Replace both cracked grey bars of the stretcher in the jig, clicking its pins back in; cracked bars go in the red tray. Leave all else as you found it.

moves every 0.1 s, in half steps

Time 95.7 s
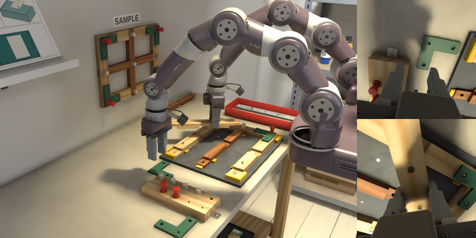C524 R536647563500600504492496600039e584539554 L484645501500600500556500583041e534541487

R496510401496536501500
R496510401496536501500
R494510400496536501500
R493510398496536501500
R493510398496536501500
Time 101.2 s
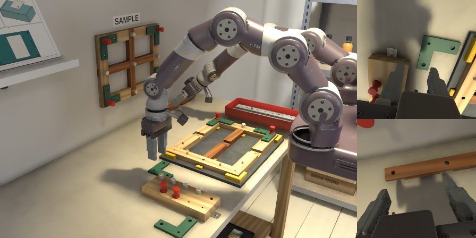C524 R502652640443573538556500583092e582566587 L484645501500600500556500583041e534541487

R485496565507500510500
R492498544506500509500
R493494530504500507500
R494494525503500506500
R495496524501500504500
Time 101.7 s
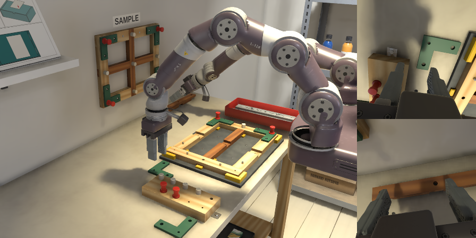C524 R500652650439567541556500583092e582571593 L484645501500600500556500583041e534541487

R497498523503500503500
R497498517
Re503520503 Le506512500
hold
Re504514499 Le507512499
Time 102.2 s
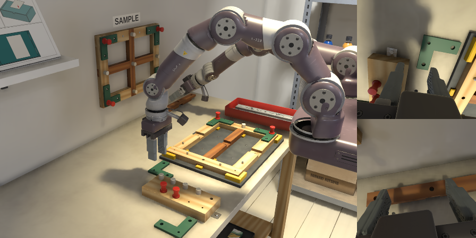C524 R499651653438566542556500583092e582574595 L484644501500600500556500583041e533540487

Re504512499
Re504516499
R503496497500500500500
hold
hold
R504502499e500508500 L503504500e499508501
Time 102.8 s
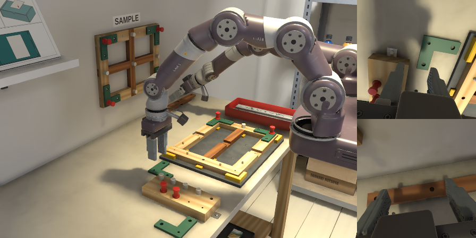C524 R499652653438566542556500583092e582573595 L484645501500600500556500583041e534541487

R504516499e500522500 L503516500e499522501
R503528497e500532500 L501528499e500534500
R503528497e501532499 L501526499e500532500
L501512499
hold
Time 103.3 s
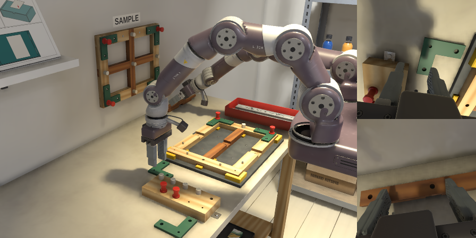C524 R499657653438566542556500583092e582579595 L484650501500600500556500583041e534546486

L503498500
hold
hold
R496498499501504501500
R489498497501508501500
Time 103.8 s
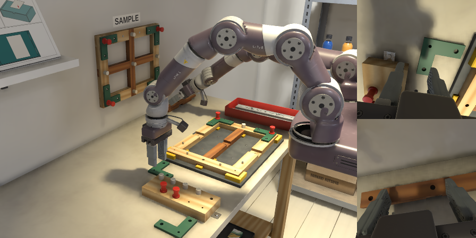C524 R498657653439566544558500582092e582579595 L484650501500600500556500583041e534546487

R484502501500508500500
R483504508
R486510508e503558497 Le496500501
R493512504497498500500e504548501
R497512497
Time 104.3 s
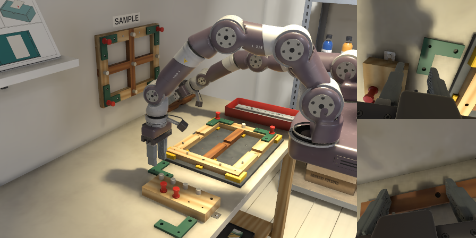C524 R494659654439565545560500580092e581589593 L484650501500600500556500583041e534546487

R504520496
R506516497
hold
hold
R516516493493500490500
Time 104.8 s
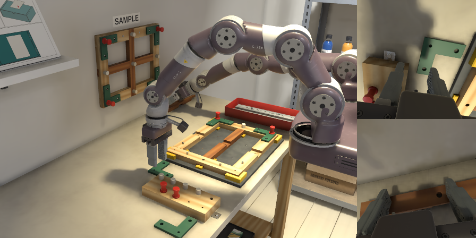C524 R494659654438564546560501580092e581591593 L484650501500600500556500583041e533546487

R526516486489500483500
R530516482488500481500
R533516482486500480500
R533516482486500480500
R536516482488498479500
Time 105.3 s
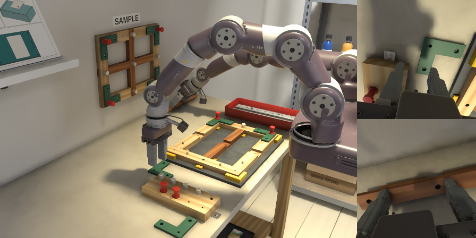C524 R500661650449578537560501580092e581585594 L484650501500600500556500583041e533546487

R534512483489498480500
R530500485488500481500
R534498481488500481500
R534496481489500483500
R534498478489500483500
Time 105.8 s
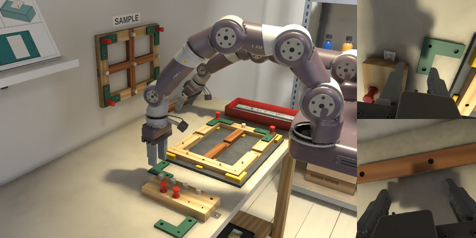C524 R508662646462588528559500581092e581580594 L484650501500600500556500583041e533546487

R536502476488500481500
R538500476487500484500
R544500474487500484500
R548498470489500486500
R550500468489500486500
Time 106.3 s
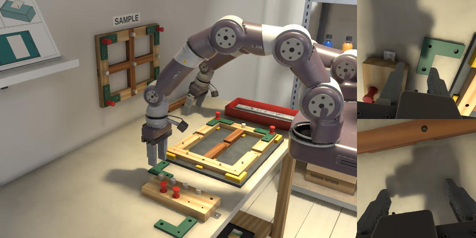C524 R518663639475595518559500581092e582573594 L484650501500600500556500583041e533546487

R550500468489500486500
R550500468489498483500
R550502468489498483500
R550502468487500484500
R547500471487500484500
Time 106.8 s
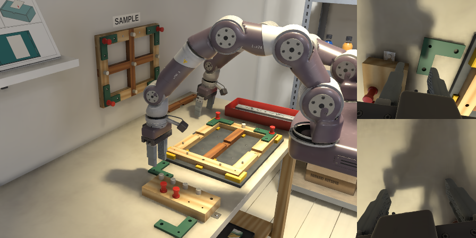C524 R531663631488599508558500581092e583565594 L484650501500600500556500583041e533546487

R541496474489500486500
R529482481493500490500
R516466490497500494460
R516462490
R520468486500500500500
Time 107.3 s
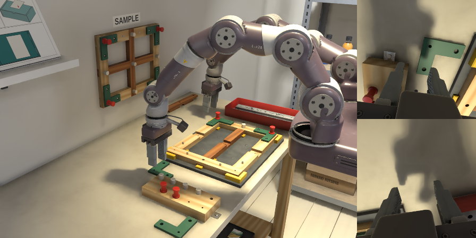C524 R537657627494600504558500581052e585558593 L484650501500600500556500583041e533546487

R517480489
hold
hold
hold
hold
hold
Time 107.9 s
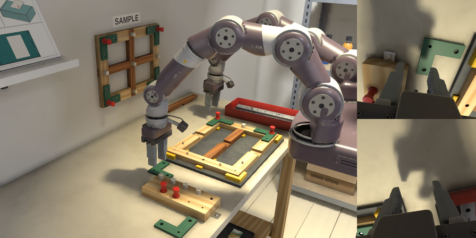C524 R538656626494600504558500581052e586554592 L484650501500600500556500583041e533546487

R501498499499528501500
R501498499497560503500
R501498499496584504500
R503498500494598506500
R503498500494604506500
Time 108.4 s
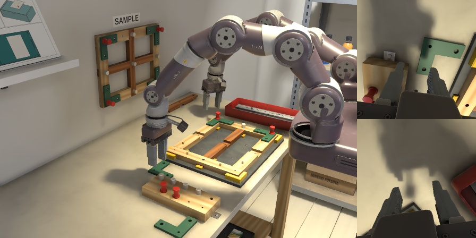C524 R538656626494600504592503538052e586554592 L484650501500600500556500583041e533546487

R503498500494604506500
R501498499494602506500
R501498499494594506500
R501500499496574504500
R503500500497554503500
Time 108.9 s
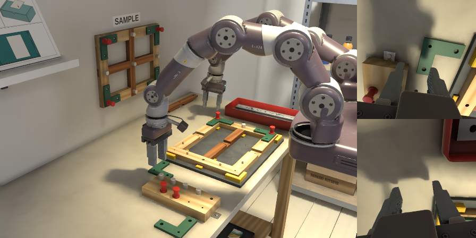C524 R538656626494600504589507455052e586555592 L484650501500600500556500583041e533546487

R503498500499530501500
hold
R501498499
hold
B501500500
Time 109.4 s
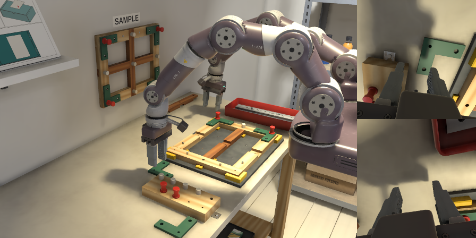C524 R538656626495600505582507444052e586555592 L484650501500600500556500583041e533546487

B506500500
B514500500
B517500500
B511500500
hold
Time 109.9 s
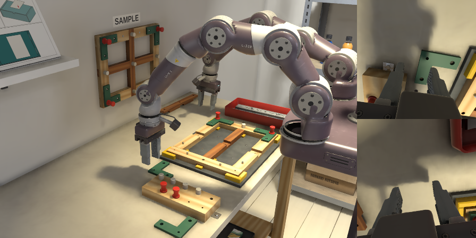C524 R532657630495600504583506444052e581555595 L478651505501600499556500583041e529546490

hold
hold
hold
hold
hold
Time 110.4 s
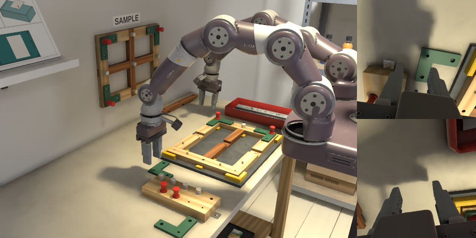C524 R534656629495600504583507444052e582555595 L480651504500600500556500583041e529546490

hold
hold
hold
hold
R500500500501472499500
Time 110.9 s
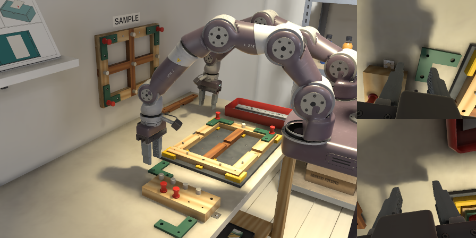C524 R534656629495600505584507445052e582555595 L480650504500600500556500583041e529546490

R501498499503440497500
R503498500504414496500
R503496500506402494540
R503498500506396494500
R501498499507396496500
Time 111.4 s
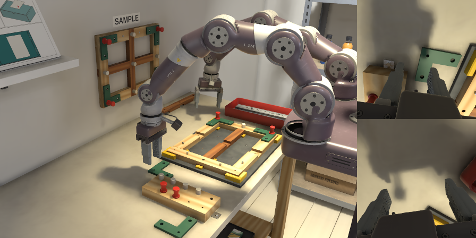C524 R534656629495600504597504525092e582555595 L480650504500600500556500583041e529546490

R501498499507400496500
R501498499504408496500
R503498500504426496500
R499498501504448499500
R476498515507472504500
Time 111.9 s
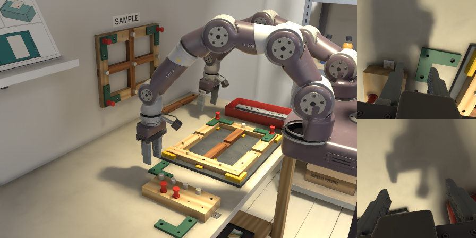C524 R533656630493600505560500580092e582555595 L480650504500600500556500583041e529546490

R449500530510490513500
R429502544512498519500
R419500551517500523500
R414496555519502529500
R414494555521502530500
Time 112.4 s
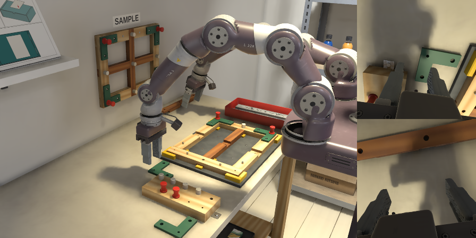C524 R513656642475595518559500581092e578567596 L480650504500600500556500583041e529546490

R423494553522500531500
R430494549522500531500
R439494543524502533500
R449498536524502533500
R457500531524500533500
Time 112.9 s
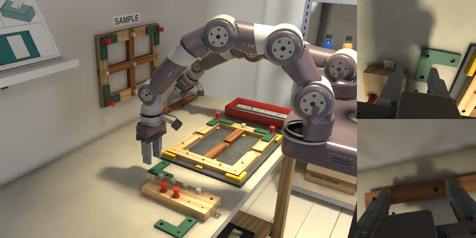C524 R496656653452580535559500581092e577580597 L480650504500600500556500583041e529546490

R463500528522500531500
R470500521518500527500
R479498515515500521500
R489496508508502514500
R497498503
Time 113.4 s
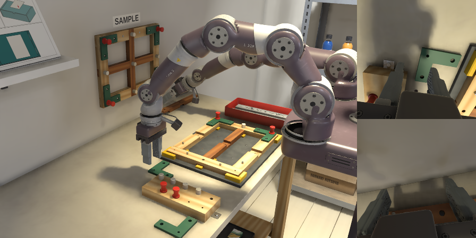C524 R489656658439565544559500581092e577587597 L480650504500600500556500583041e529546490

hold
hold
hold
hold
R503510500
R504522499
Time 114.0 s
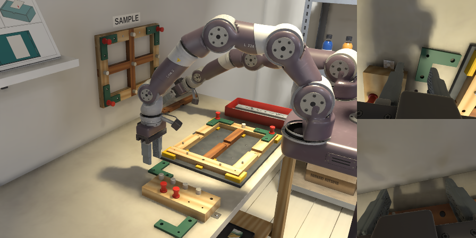C524 R489658658439565544559500581092e577588597 L480650504500600500556500583041e529546490

R509526497
R510520493
R516512490499500496500
R521504485494500491500
R524502485490500487500
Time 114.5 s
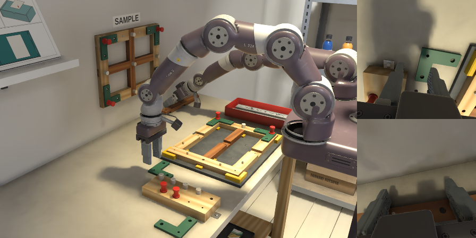C524 R493662656441569543559500581092e577588597 L480650504500600500556500583041e529546490

R524502485487500484500
R521500485486500483500
R523500483488500481500
R526500483488500481500
R527500482486500483500
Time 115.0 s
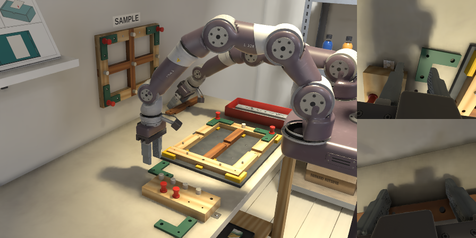C524 R498663652453582534559500581092e577584597 L480650504500600500556500583041e529546490

R529500481486500483500
R533500479486498480500
R537502475486498480500
R540500472486500480500
R544500471488500481500
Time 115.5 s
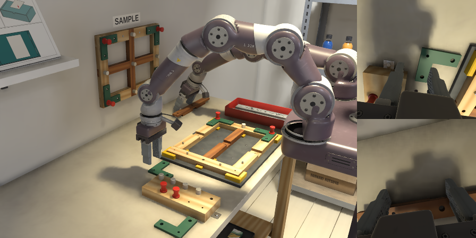C524 R507663646468592523558500581092e577580597 L480650504500600500556500583041e529546490

R547500468486498483500
R549500467486498483500
R549502467487498484500
R549502467492500486500
R549498467493500490500
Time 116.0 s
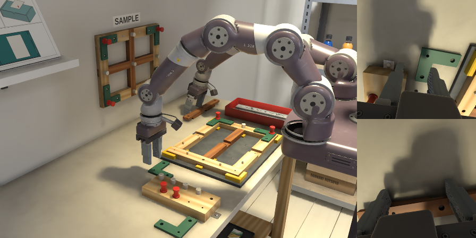C524 R519664638481597514557500582092e578570597 L480650504500600500556500583041e529546490

R549498467494498494500
R547498468497498497500
R546500469
R540496472
R523482483499500499500
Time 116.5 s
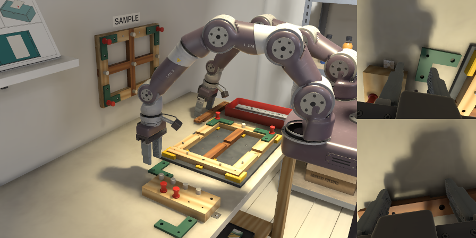C524 R530663630482598512556500583092e581559595 L480650504500600500556500583041e529546490

R509466494497500497460
R514464492494500491500
R527470482492500486500
R533478479490500484500
R530486479489500486500
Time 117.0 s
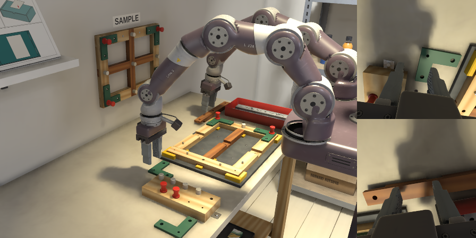C524 R535656627492599506556500583052e583552594 L480650504500600500556500583041e529546490

R519492488
hold
hold
hold
R503498500499528501500
R503498500496560501500
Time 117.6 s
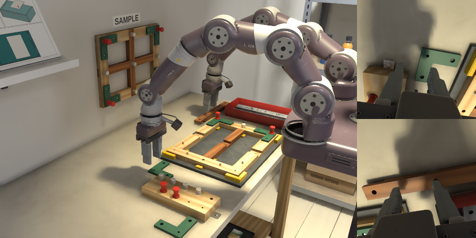C524 R536656626494600504562501579052e583552594 L480650504500600500556500583041e529546490

R503498500494586503500
R500500500494602506500
R500498500494608506500
R501498499494606506500
R501498499494602506500
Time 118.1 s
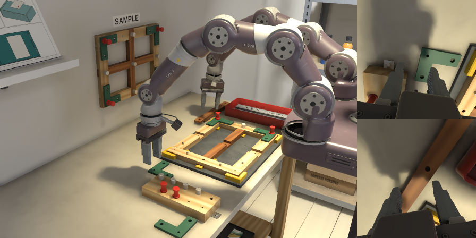C524 R536656626494600504600506502052e583552593 L480650504500600500556500583041e529546490

R501500499494596506500
R503498500494576503500
R503498500496556501500
R503498500499530501500
hold
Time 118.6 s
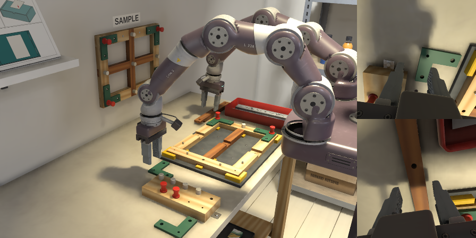C524 R536656626495600504583507444052e583552594 L480650504500600500556500583041e529546490

hold
R503518500
R503536500
R503544500
R501538501
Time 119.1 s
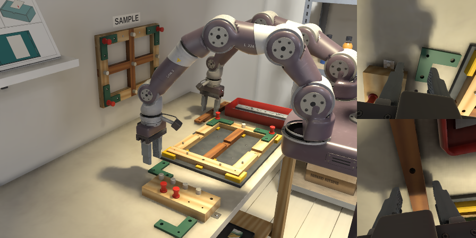C524 R537662626495600504583507444052e582556595 L480650504500600500556500583041e529546490

R501524501
hold
hold
R503498497500500500460
R501498499500500500460
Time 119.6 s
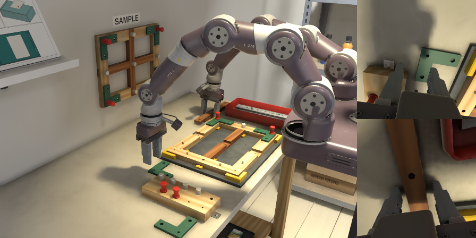C524 R537665626494600504583507444041e581559595 L480650504500600500556500583041e529546490

R501498499500500500460
hold
hold
hold
R503476500
R503454500
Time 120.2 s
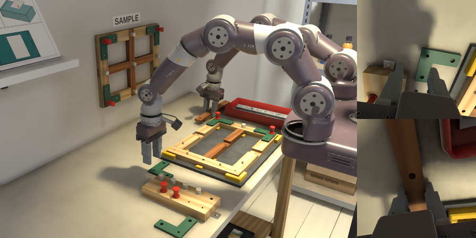C524 R536662626494600504583507444029e581558595 L480650504500600500556500583041e529546490

R501442499
R503442497
R503440497
R504440493500496500500
R506446475500486500500
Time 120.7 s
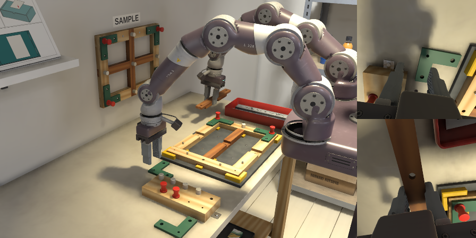C524 R537647625494600504584507446029e585547592 L480650504500600500556500583041e529546490

R510456453499476499500
R514474437499468499500
R515490432499462499500
R516500431500460497500
R515502429499462496500
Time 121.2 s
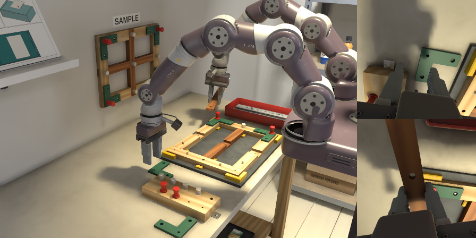C524 R540643608494600502597506475029e587537584 L480650504500600500556500583041e529546490

R515502429497462497500
R515502429499462499500
R516502431500462497500
R515502432500462497500
R516502431499462499500
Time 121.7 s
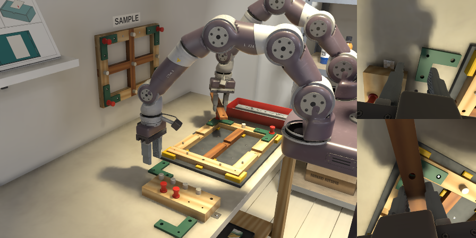C524 R544644590496600500599504510029e587533575 L480650504500600500556500583041e529546490

R515502429499462499500
R516500431499462499500
R516500431500462497500
R516502431500462497500
R515502432499462499500
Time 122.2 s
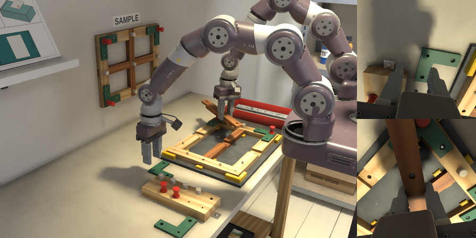C524 R548645572498600499590502543029e587529565 L480650504500600500556500583041e529546490

R516502431500462500500
R516500431501462499500
R516500431500464497500
R514502431499462499500
R515508432500462500500
